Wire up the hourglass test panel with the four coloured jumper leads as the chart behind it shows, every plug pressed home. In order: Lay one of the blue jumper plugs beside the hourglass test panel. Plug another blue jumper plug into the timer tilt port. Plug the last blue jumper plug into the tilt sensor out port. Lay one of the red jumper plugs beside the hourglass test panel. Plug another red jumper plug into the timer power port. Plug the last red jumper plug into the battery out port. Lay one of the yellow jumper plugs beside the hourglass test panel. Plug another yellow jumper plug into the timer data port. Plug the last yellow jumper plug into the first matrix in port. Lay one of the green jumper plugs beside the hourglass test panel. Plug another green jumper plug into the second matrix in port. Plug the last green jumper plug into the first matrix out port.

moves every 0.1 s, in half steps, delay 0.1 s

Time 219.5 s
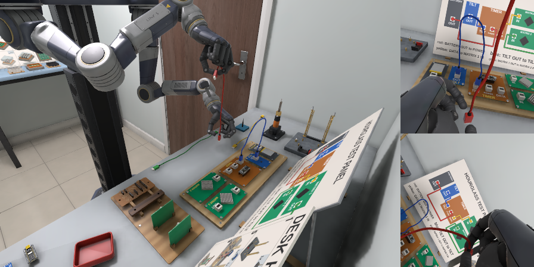C532 R511543400498591458590483459000t518536606i519554608m506545563r490543556l478542551e436534385 L518607417474568432407500536015t518474607i518432608m507456571r490460562l478460556e438591493

L508484518506504496500r500500502
L510480519519512488500m500500501l501500502
L512480519530518484500
L512478519534518483500
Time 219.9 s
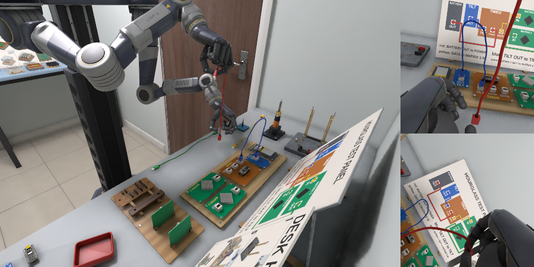C532 R511543401498591458590483459000t518536606i519554608m506545563r490543556l478542551e436534385 L520604420474574437408501540015t518474607i518432608m506457574r490460565l478460557e438590486

L512478519534518483500l500500501
L511478521532518484500
L509484516524514488500
L503492508511506494500
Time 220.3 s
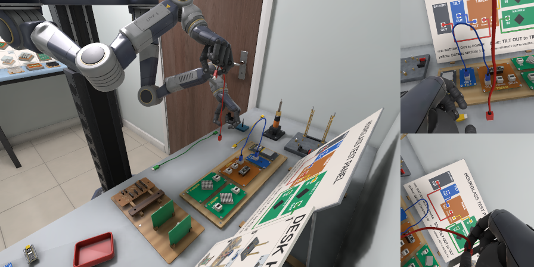C532 R511543400498591458590483459000t518536606i519554608m506545563r490543556l478542551e436534385 L523601426477590462415501552015t518474607i518432608m506456574r490460566l478460559e444587473

hold
hold
hold
hold
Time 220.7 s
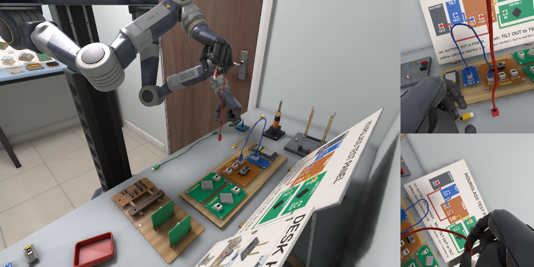C532 R511543401498591458590483459000t518536606i519554608m506545563r490543556l478542551e436534385 L524600427479592467416500555015t518474607i518432608m506456574r490460566l478460559e446586471

hold
L496500499
hold
hold
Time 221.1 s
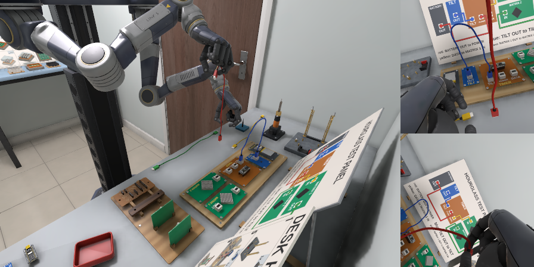C532 R511543400498591458590483459000t518536606i519554608m506545563r490543556l478542551e436534385 L524600427479592467416500555015t518474607i518432608m506456574r490460566l478460559e446587471

hold
L494508487496506500500t500499500i500501500e498498493
L490520475491512501500e497498497
L489522472489512500500e497500501
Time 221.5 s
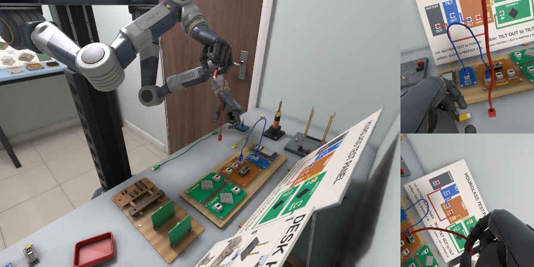C532 R511543401498591458590483459000t518536606i519554608m506545563r490543556l478542551e436534385 L523602425477591465418501557014t518474607i518433608m506456574r490460566l478460559e445586471

L488520476489512500500
L489514479489514500500
L489510483489514500500
L484510481
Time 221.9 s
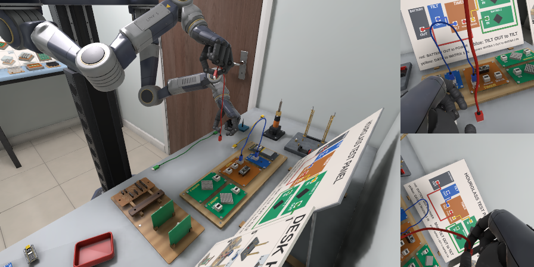C532 R511543400498591458590483459000t518536606i519554608m506545563r490543556l478542551e436534385 L521606419473588461425506565014t518473607i518433608m506456574r490460566l478460559e445587471

L481510478
L487504484
L493500495
hold
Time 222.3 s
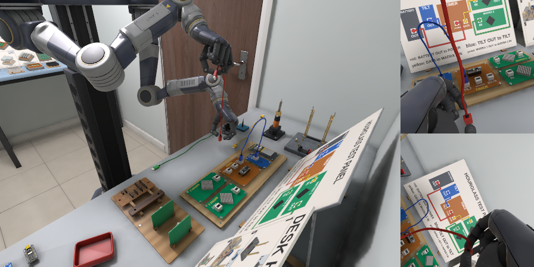C532 R511543400498591458590483459000t518536606i519554608m506545563r490543556l478542551e436534385 L519607416472587460426507567014t518473607i518433608m507456574r490460566l478460559e443587473

hold
hold
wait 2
L499498502
hold
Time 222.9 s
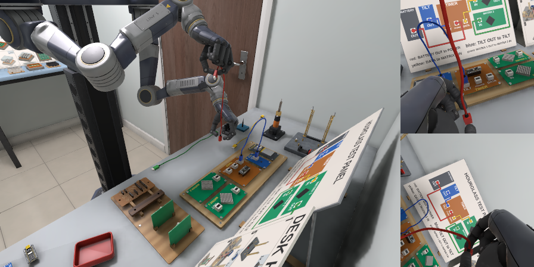C532 R511543400498591458590483459000t518536606i519554608m506545563r490543556l478542551e436534385 L519608416472587460426507567014t518473607i518433608m506456574r490460566l478460559e443587473

hold
hold
L494498498498506499500t500496500i500505500
L491500495496510499500
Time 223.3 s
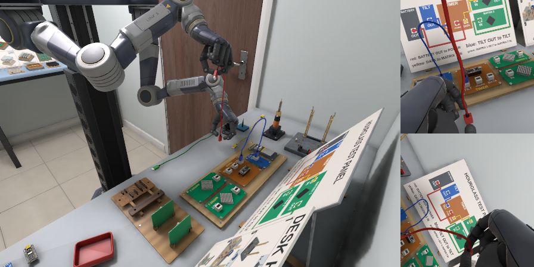C532 R511543400498591458590483459000t518536606i519554608m506545563r490543556l478542551e436534385 L519607416472587460426507567014t518473607i518433608m506456574r490460566l478460559e443587473

L493500495t500496500i500505500
Lt500497500i501505500
Li501505500
Lt500498500i501505500
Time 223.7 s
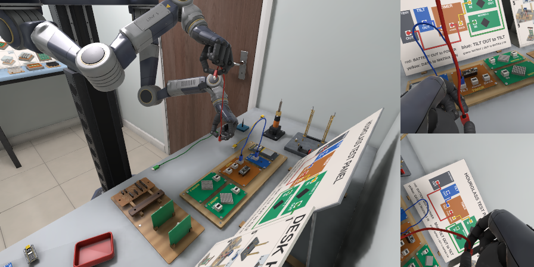C532 R511543400498591458590483459000t518536606i519554608m506545563r490543556l478542551e436534385 L518608415471587460429508570005t518468607i518440608m507456574r490460566l478460559e444587473

Lt500497500i500505500
Lt500497500i500505500
Lt500496499i501505499
Lt500501499i500501499
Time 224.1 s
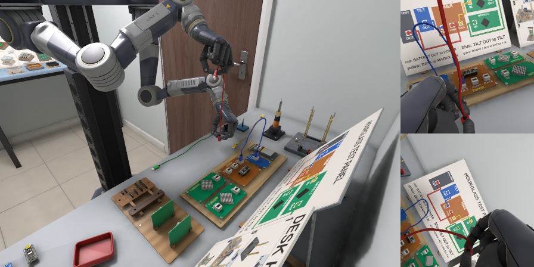C532 R511543400498591458590483459000t518536606i519554608m506545563r490543556l478542551e436534385 L518608415471587460429508570000t518466607i519445609m507456574r490460566l478460559e444587473

R497506501503500499500 L500496500t501494496i502507495m500500498r500500499l501500499
R501544503515506493500 L511484500503498499500t502486491i503513490m500500497r500500497l501500498
R507584505531510486500 L527474497503494499500t503481488i504517487m500500497
R509600504539512483500 L552472494503494499500i503517488m500500497r500500497l501500497
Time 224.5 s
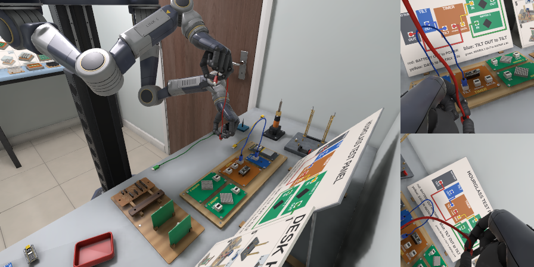C532 R512550401500594466588483455000t518536606i519554608m506545563r490543556l478542551e435537385 L520605415472587460428508569000t518465606i519446607m507456572r490460564l479460558e445587471

R509602504541512483500 L571476493503494499500t502480488i504518487m500500497r500500497
R511602506539512483500e456572498 L582482493503494499500m500500497l501500498
R510604508539512483500e451568500 L584490493503494497500m500500497r500500497l500500498
R508602507539512483500e448566506 L583498495503494497500m500500497l500500498
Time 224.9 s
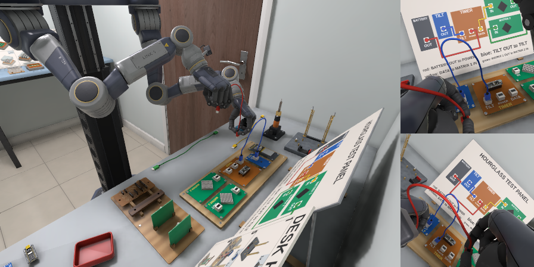C532 R515574404511599495581488443000t518536606i519554608m506545563r490543556l478542551e426554385 L537601413474588460425507566000t517465606i519446608m507456568r490460561l479460555e456580460

R506600507539512483500 L578502493503492497500
R505582504539512483500 L553504495503492497500t503481488m500500497r500499497l500499498
R502560501536510484500 L529508498503494497500
R498530499521506489500 L522520498501496498500
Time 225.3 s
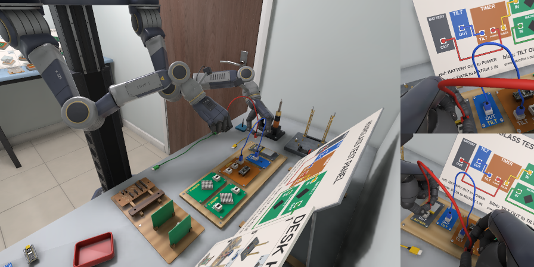C532 R518594406524594523574498433000t518536606i519554608m506545563r490543556l478542551e415568387 L552603412476589462422506562000t517465606i519446608m507456565r490460558l478460553e469573455

R496508500508502497500 L525528497m500499498r500499499l500499499
L516520498
L504506500
Lr500499499
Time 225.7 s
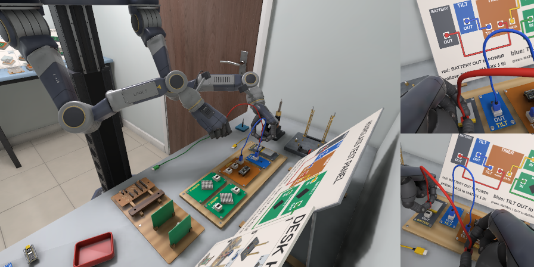C532 R518597406527592529573500432000t518536606i519554608m506545563r490543556l478542551e411571388 L556607412477589461421506561000t517465606i519446608m507455563r490459557l478458551e473571456

hold
L497500501
L497510503500504500500
R500498500 L497518503500508500500
